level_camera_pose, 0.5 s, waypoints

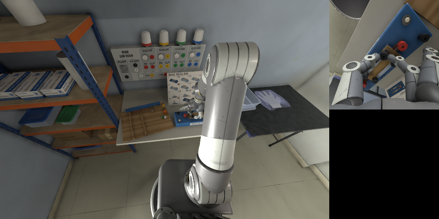R 228 733 515, 0 100 0, -67 0 74, 19, tips 0 -23 175, 30 108 170, 0 19 177, -30 112 166. Base. Camera 1683, 0 79 61, 100 0 0
R557683379500600500433500574019t500500500i500500500m500500500r500500500 B500500500

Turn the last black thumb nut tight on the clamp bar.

R557682379500600500400500491026t500497500i500500501m500503500r500502498
